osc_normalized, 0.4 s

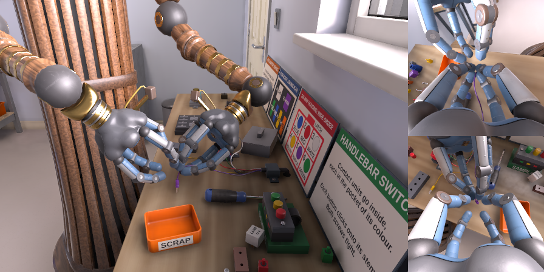R 515 3 918, 16 65 -75, 55 -69 -47, 40, tips 0 -31 179, 30 2 179, -2 29 179, -29 1 179. L 527 52 899, 0 -85 -53, -94 -18 28, 5, tips 0 12 179, 14 0 180, 0 -12 178, -14 0 179. Base. Camera 1070 -254 1275, -75 51 -43, 57 82 -1

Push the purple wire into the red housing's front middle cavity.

[-0.005, -0.018, 0.003, 0.000, 0.000, 0.000, 0.62, 0.000, 0.008, -0.003, -0.007, -0.004, 0.000, 0.005, -0.007, -0.001, 0.007, 0.001, 0.000, 0.000, 0.000, 0.000, 0.000, 0.000, 0.000, 0.95, 0.000, 0.000, 0.000, 0.000, 0.000, 0.000, 0.000, 0.000, 0.000, 0.000, 0.000, 0.000, 0.000, 0.000, 0.000]
